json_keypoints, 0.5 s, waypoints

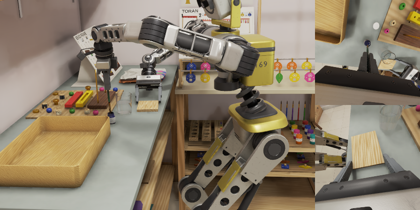R 300 -301 17, 13 73 -67, 98 -18 0, 89. L 480 -66 160, -3 -18 -98, -17 -97 18, 5. Base. Camera 506 1539 591, -13 -94 -31, -99 14 -4
{"right": {"points": [283.9, -389.1, 97.8, 246.4, -291.8, 17.3, 353.5, -311.2, 17.4]}, "left": {"points": [483.8, -44.9, 277.8, 477.6, -78.3, 162.0, 482.0, -53.8, 157.5]}, "base": [0.0, 0.0, 0.000]}

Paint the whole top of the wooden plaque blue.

{"right": {"points": [284.5, -388.4, 98.6, 251.8, -292.2, 17.9, 349.1, -309.7, 18.1]}, "left": {"points": [483.0, -49.9, 246.3, 477.3, -80.7, 130.1, 480.8, -61.3, 126.5]}, "base": [-0.2, 0.0, 0.000]}
